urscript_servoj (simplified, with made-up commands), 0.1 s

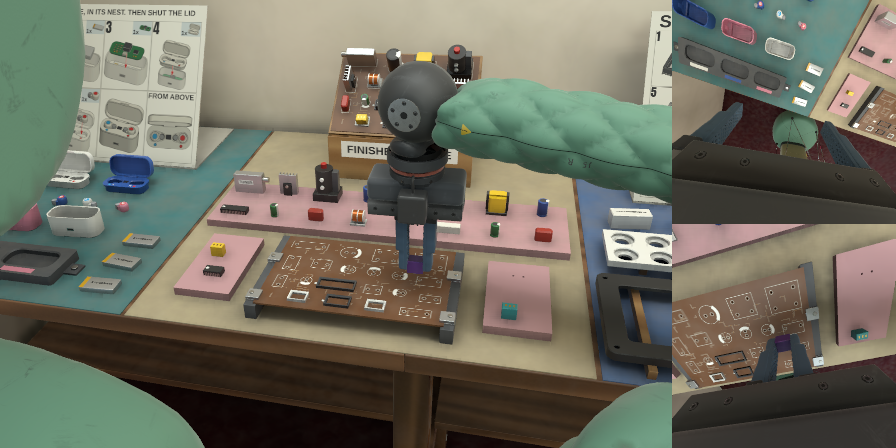R joints 90 55 -84 125 -88 95 -103, 628 -212 886, 1 -1 -100, -13 -99 1, 19. L joints 91 54 -63 111 101 -115 60, 680 293 1086, 0 0 -100, 0 -100 0, 110. Torso joints 505. Camera -57 -213 1350, 85 12 -52, 12 -99 -4
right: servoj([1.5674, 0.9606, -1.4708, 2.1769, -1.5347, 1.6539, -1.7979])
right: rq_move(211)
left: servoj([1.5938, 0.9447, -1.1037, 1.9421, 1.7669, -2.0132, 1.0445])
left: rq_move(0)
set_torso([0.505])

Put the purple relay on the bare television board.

right: servoj([1.5658, 0.8958, -1.4789, 2.1966, -1.5335, 1.6409, -1.7069])
right: rq_move(255)
left: servoj([1.5932, 0.9452, -1.1036, 1.9432, 1.7667, -2.0124, 1.0448])
